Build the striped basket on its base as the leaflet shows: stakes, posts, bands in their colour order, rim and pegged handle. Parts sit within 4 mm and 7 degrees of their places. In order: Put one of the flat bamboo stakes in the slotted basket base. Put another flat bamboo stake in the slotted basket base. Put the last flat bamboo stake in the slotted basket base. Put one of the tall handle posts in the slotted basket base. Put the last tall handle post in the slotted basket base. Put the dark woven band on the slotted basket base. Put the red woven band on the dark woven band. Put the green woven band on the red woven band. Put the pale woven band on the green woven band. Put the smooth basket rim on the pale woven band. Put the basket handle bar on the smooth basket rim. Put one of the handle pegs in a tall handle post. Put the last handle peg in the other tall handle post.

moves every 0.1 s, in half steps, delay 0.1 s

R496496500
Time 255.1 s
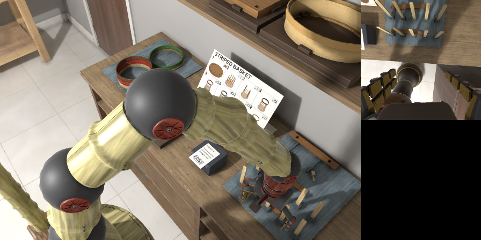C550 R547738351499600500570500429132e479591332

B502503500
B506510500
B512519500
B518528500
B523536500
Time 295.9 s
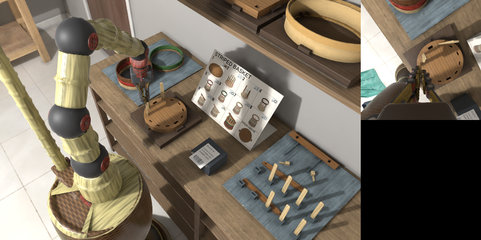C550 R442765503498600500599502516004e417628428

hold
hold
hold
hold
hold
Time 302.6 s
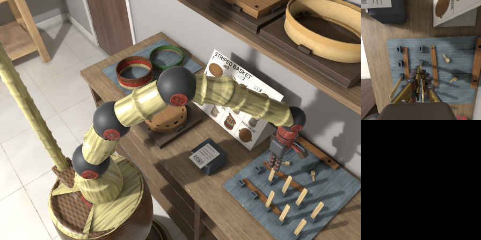C550 R575768414500600500578500563004e482651405

R490430506500498500500
R479418519
R454432546500494500500
R431456571500490500500
R418478586500486500500
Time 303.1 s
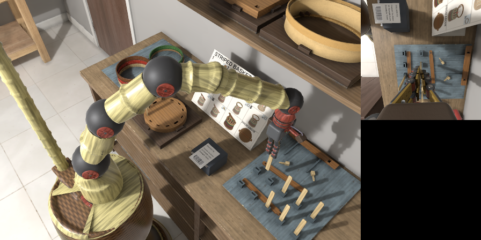C550 R568753421501600500575500566004e473643406

R414490590502486502500
R412496590502486502500
R412498590502486502500
R412498592502486502500
R412496592502486500500
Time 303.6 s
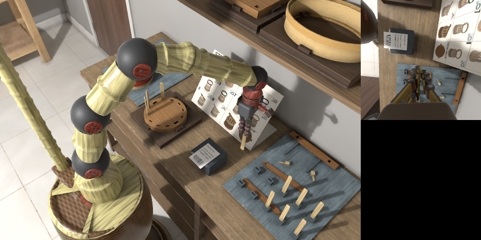C550 R545751445501600500566499575004e457635414

R410496592502486500500
R410498592502486502500
R412498592502486502500
R412498592502486502500
R412498592502486502500
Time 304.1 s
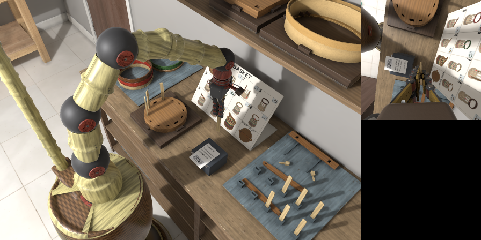C550 R521751470501600500556499583004e444631420

R412498592502486502500
R412498592502486502500
R412498590502486502500
R412498590504486502500
R412498590504486502500
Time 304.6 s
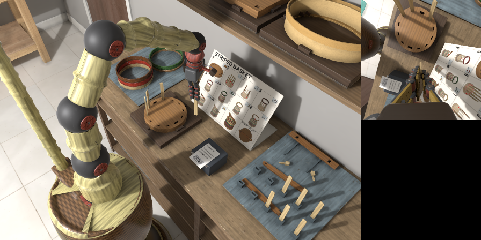C550 R497751495501600500544499590004e435630427

R414504588502488500500
R418510586502492502500
R425516579502494502500
R435520569502496502500
R452518548
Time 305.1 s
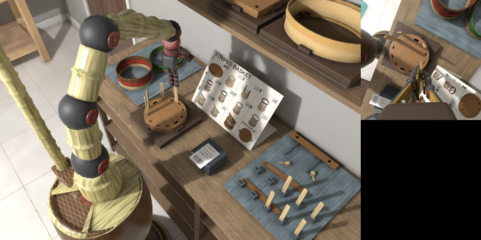C550 R475754518501600501537499593004e430632437

R469514529
R487506513
hold
hold
hold
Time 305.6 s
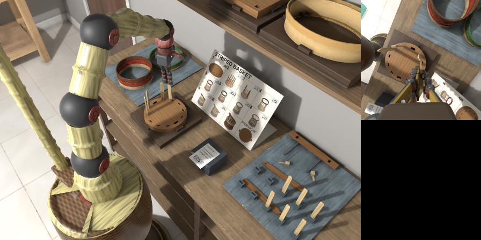C550 R470757524501600502536498593004e429634442

hold
Re504496510
hold
hold
R502496500
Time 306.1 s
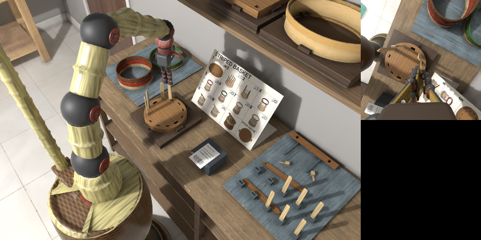C550 R470757524501600502536498593004e429633442

R504500502
R506502504
R504504504
R504506502
R502506500
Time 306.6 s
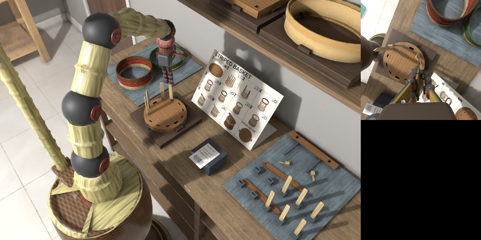C550 R471758525501600501536498593004e430634444

R502506498
R500506496
R500508496
R500508498
R500508498
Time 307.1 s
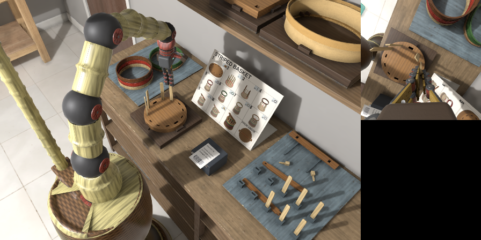C550 R471761526501600502536498593004e430635445

R500508496
R500508496
R500508496
R500508496
R500508498500498500500
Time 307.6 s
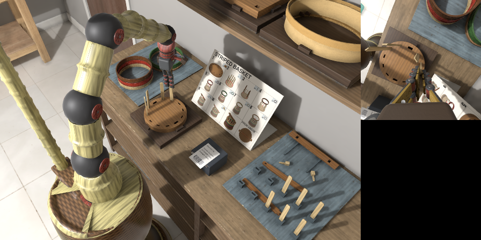C550 R471764526501600502536498593004e431636446

R500504498
hold
R500498496
hold
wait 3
R502498494
